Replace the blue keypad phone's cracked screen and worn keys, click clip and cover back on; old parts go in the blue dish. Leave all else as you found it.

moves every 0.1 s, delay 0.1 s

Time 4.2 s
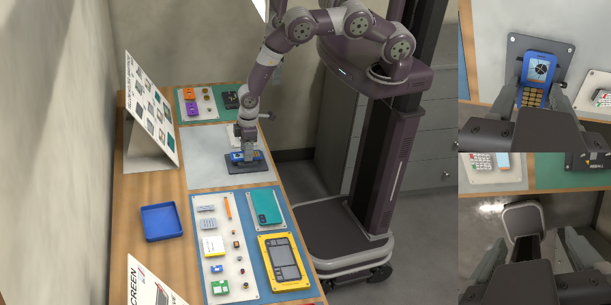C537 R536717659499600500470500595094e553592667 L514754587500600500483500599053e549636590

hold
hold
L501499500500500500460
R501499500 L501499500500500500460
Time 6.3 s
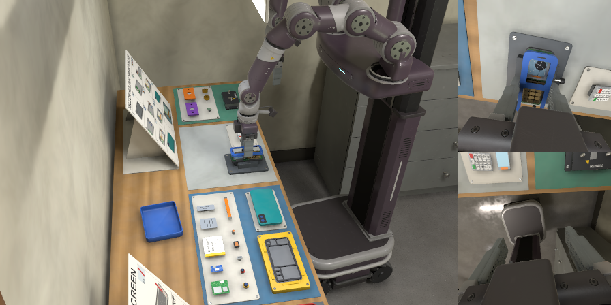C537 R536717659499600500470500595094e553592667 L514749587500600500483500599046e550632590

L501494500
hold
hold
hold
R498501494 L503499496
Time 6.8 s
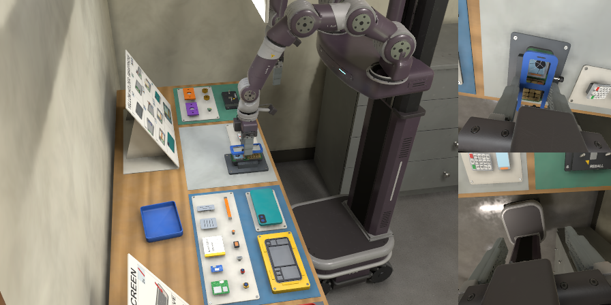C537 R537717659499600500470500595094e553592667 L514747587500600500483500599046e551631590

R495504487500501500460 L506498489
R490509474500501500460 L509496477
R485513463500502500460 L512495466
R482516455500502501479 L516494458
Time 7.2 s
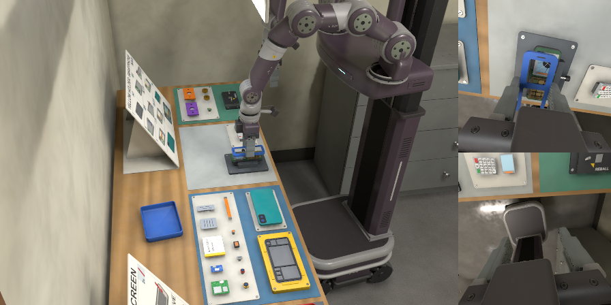C537 R534719654500600500471500596061e552595663 L516747582500600500484500599046e552629587

R480518451500502501500 L518494453
R480518449499503501500 L519493451
R479518449499503500500 L520493451
R479518449499503500500 L519492451
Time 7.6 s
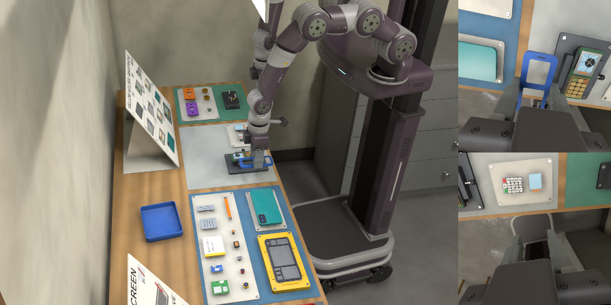C537 R526726634499600501474499597040e548605650 L523745563500600501483499599046e556627574

R479519449 L518493452
R479519449499502501500 L517494456
R479518449499503501500 L514494462
R478518450 L511495473
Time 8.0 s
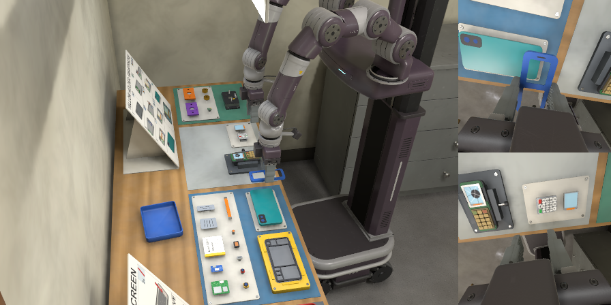C537 R517734612500600501478499597040e545619639 L530742544500600501483499599046e562625562

R478518451499502500500 L507497484
R480520454499502500500 L503498493
R483520461499502500500 L501498499
R490519475
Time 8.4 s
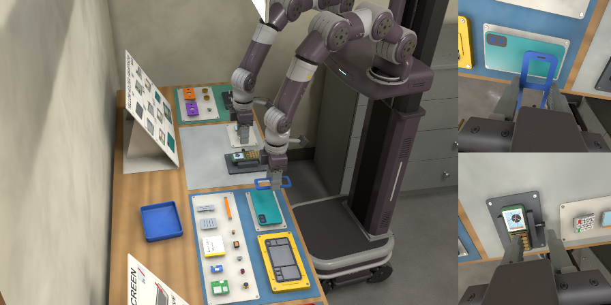C537 R508742592500600501481499598040e543639630 L533741535500600500483500599046e565625557

R495515489498501501500
R499508497
R500502500
hold
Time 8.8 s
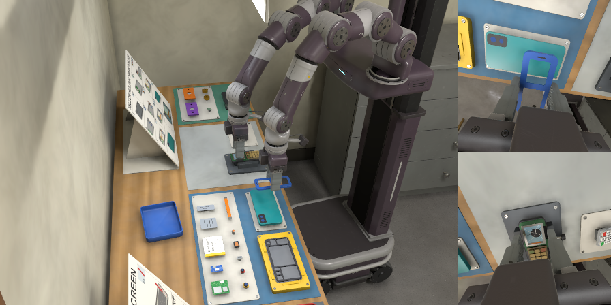C537 R506749585500600500483500599040e543652628 L533741535500600500483500599046e565625557

hold
hold
hold
R501498502
R501497503 L500498502
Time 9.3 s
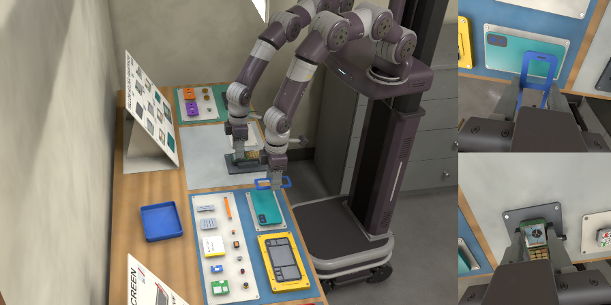C537 R506749584500600500483500599040e543652628 L533741535500600500483500599046e565625557

hold
hold
hold
R501503501
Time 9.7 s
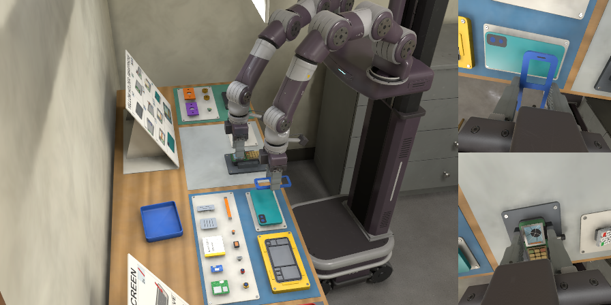C537 R506748585500600500483500599040e543651628 L533741535500600500483500599046e565625557

R502506500
R502507500
R501506500499500501500
R501507501
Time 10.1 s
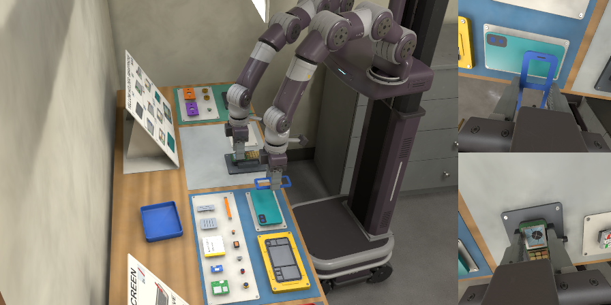C537 R506751584500600500483500599040e543654627 L533741535500600500483500599046e565625557

R501505501
R501502501
R501500501
hold
R501500502500500500460
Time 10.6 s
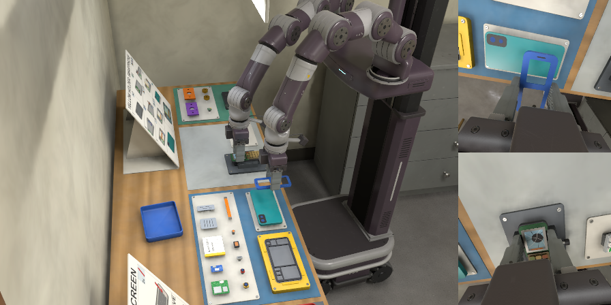C537 R506753584499600499483501599040e543655627 L533741535500600500483500599046e565625557

hold
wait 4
R501498501
R501497501
R501495501
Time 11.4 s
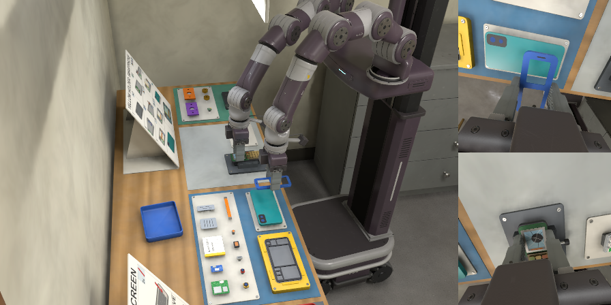C537 R506753584499600499483501599035e543655627 L533741535500600500483500599046e565625557

R501492501
R501489501
R501486501
R502490503
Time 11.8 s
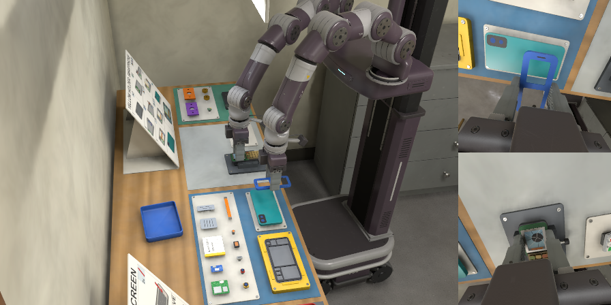C537 R506751584499600499483501599035e543653627 L533741535500600500483500599046e565625557

R501493502
hold
hold
hold
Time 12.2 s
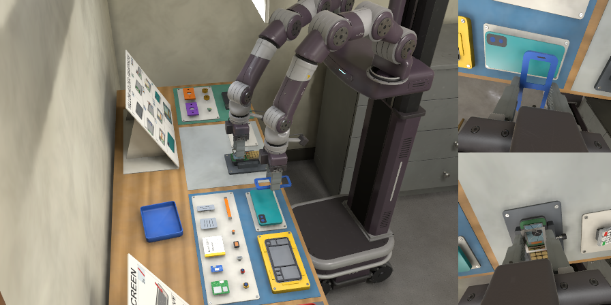C537 R506748584499600499483501599035e544650627 L533741535500600500483500599046e565625557

hold
R498498506
R494499512
R487499521
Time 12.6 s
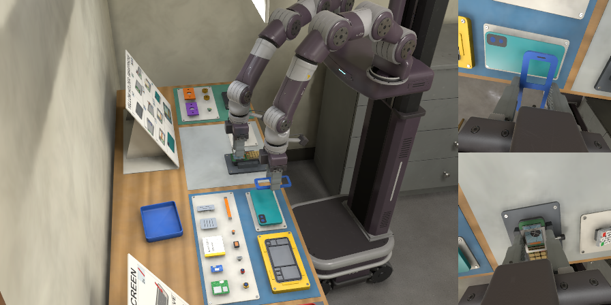C537 R505748586499600499483501599035e543650628 L533741535500600500483500599046e565625557

R481499530
R475499538
R474501541
R477511536
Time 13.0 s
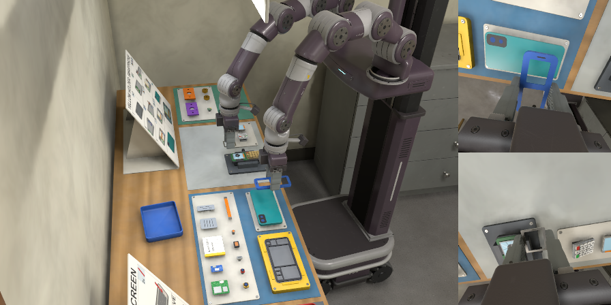C537 R496748598499600499483501599035e538647634 L533741535500600500483500599046e565625557

R482521528
R490526516
R497523506
R501515501
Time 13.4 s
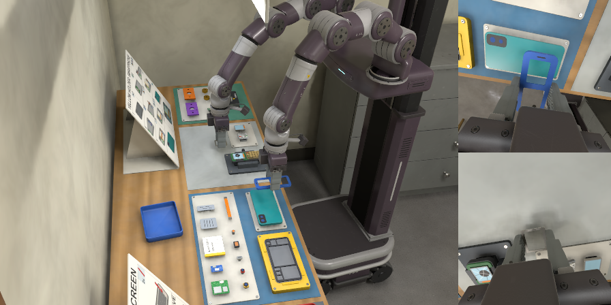C537 R490757608500600500483500599035e532653640 L533741535500600500483500599046e565625557

R501508500
R501503500
R501501501
hold
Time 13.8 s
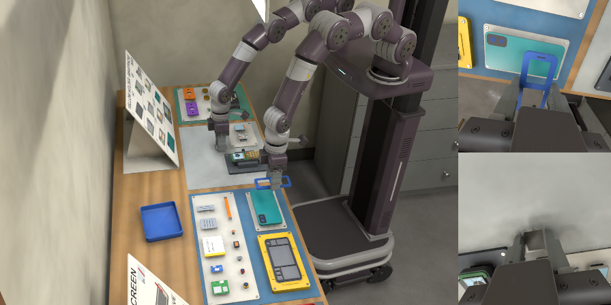C537 R490761607499600500483500599035e532658640 L533741535500600500483500599046e565625557

hold
R501499501500500500510
hold
hold
hold
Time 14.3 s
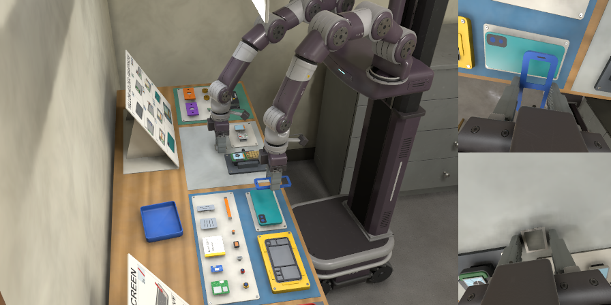C537 R490761607499600500483500599045e532658640 L533741535500600500483500599046e565625557

R501496502
R501491502
R502481500
R503470497
R510469487500500500494
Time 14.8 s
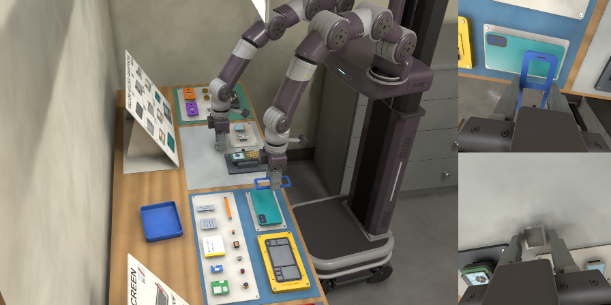C537 R490756607499600499483500599045e533651639 L533741535500600500483500599046e565625557

R522479471
R530490460
R531496457
R527502464
